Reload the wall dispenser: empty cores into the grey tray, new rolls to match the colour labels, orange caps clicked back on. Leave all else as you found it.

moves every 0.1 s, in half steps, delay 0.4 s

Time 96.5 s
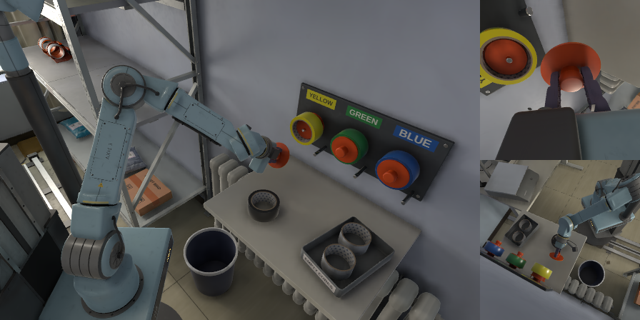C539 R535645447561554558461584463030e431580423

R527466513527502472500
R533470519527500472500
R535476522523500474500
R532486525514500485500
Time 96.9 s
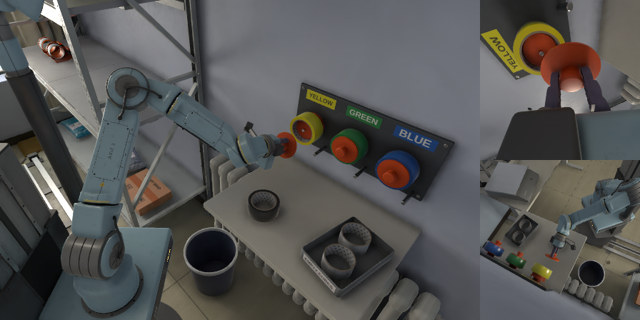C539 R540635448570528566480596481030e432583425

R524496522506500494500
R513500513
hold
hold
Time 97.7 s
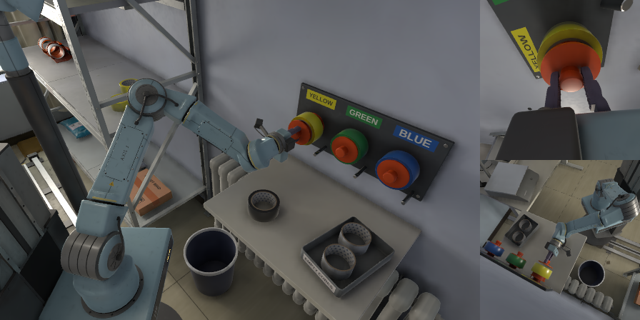C539 R549629454573500569500600500030e439594434

R514500511
R513500513
R512500510
R514498511
R515500514
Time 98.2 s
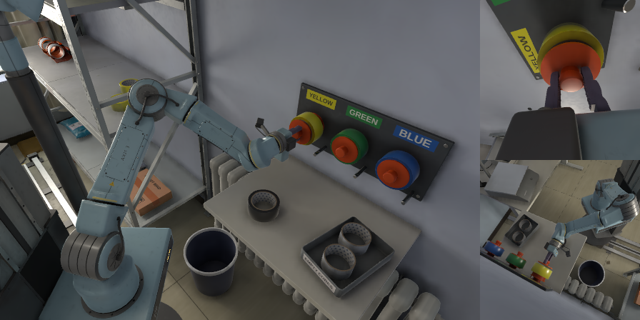C539 R551629455573500569500600500030e440595434

R515500514
R515498514
R517498518
R520498520
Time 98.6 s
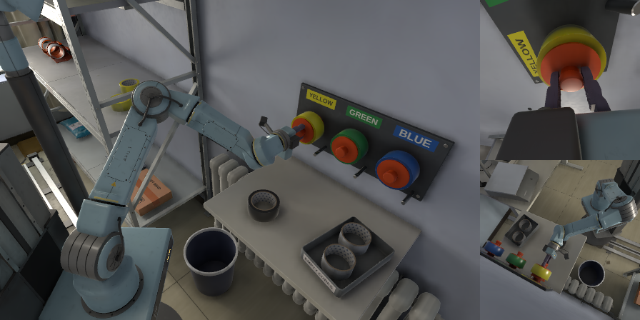C539 R554629458573500569500600500030e442596434

hold
hold
R511500512
R504500505
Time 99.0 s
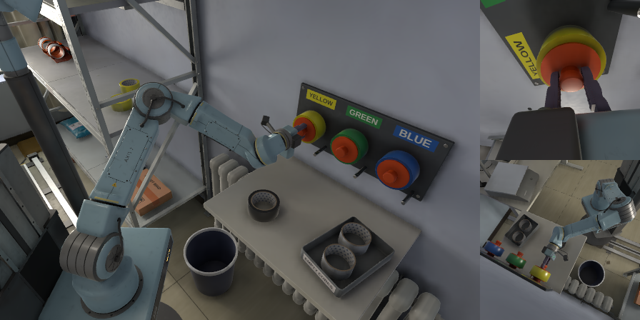C539 R555629459573500569500600500030e443597435

R502500501
R498500499
hold
hold
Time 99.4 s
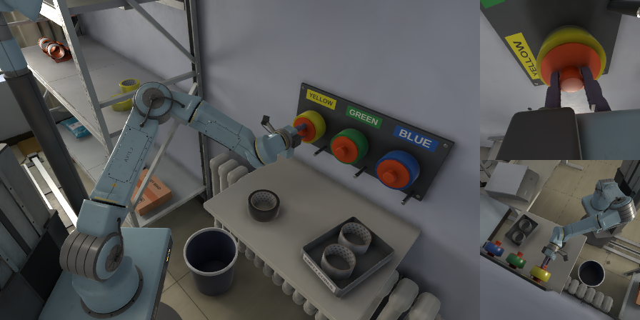C539 R555629459573500569499600500030e443597435

R498496499500500500513
R498492499
hold
hold
hold
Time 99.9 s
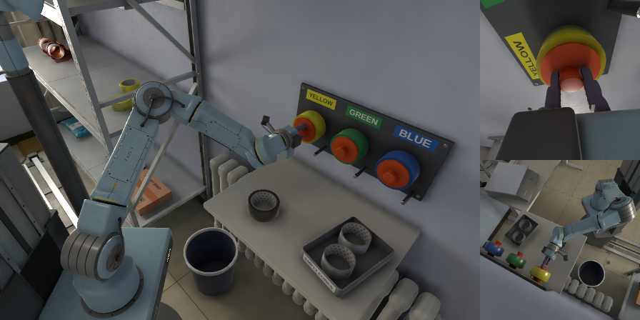C539 R555629459573500569500600500030e443597434

hold
hold
R489498491
R478496479500500500530
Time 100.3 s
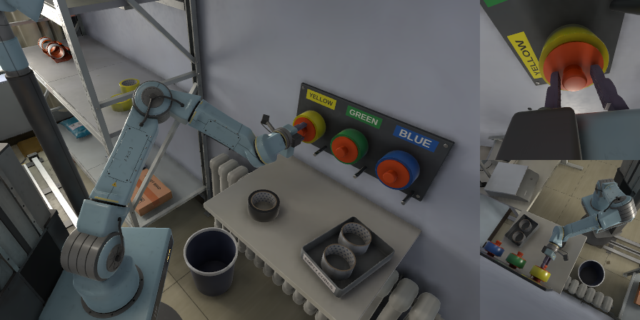C539 R555628459573500569500600500043e443596434

R461496464
R450498452
R442496446
R443498445e467470484
R454498457
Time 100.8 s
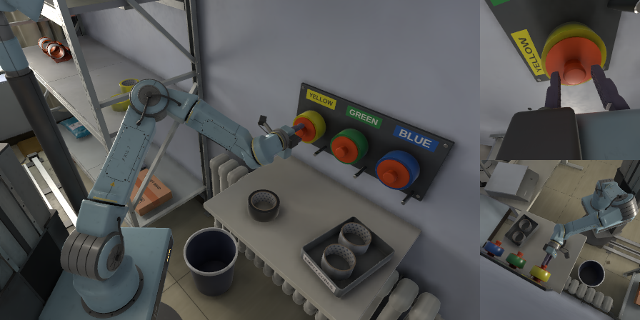C539 R551628456573500569500600500047e441595433

R470500472
R485500486
hold
hold
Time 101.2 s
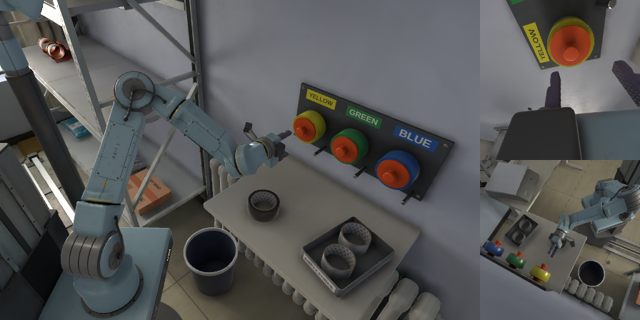C539 R539627444573500568500600500072e434588429

hold
R500500500
hold
hold
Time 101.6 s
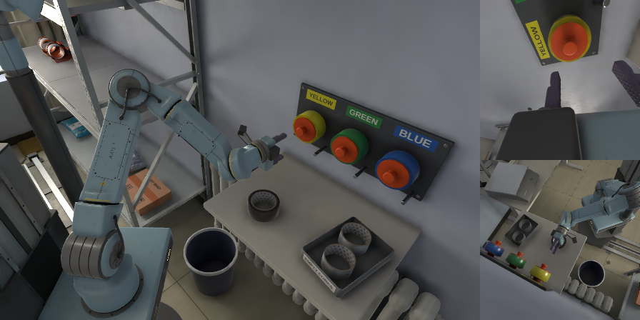C539 R536627442573500569500600500072e432585428

hold
hold
hold
hold
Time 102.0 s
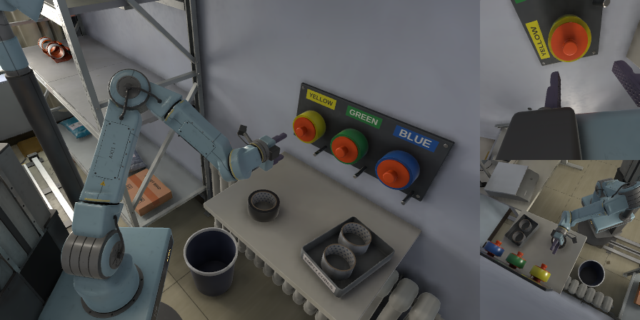C539 R536627442573500569500600500072e432585428

hold
hold
hold
hold
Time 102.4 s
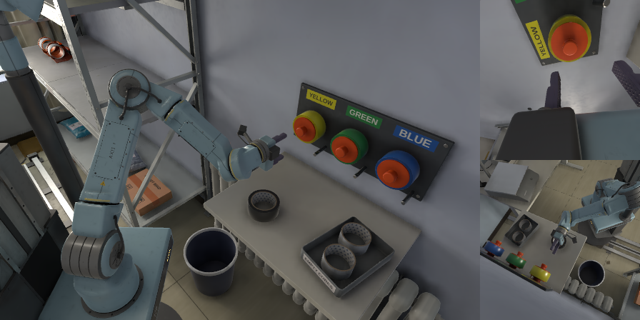C539 R536627442573500569500600500072e432585428

done
